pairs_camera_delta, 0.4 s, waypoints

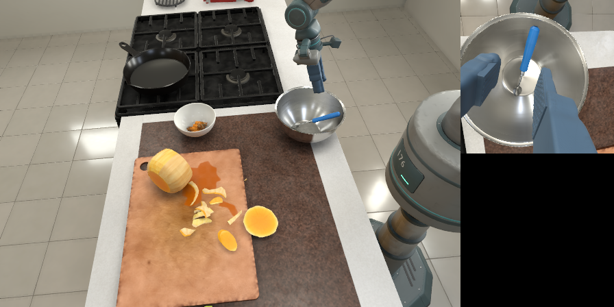R 279 -206 1029, 35 71 61, -28 70 -66, 40. Camera 1792, -4 -63 -77

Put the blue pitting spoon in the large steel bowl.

done
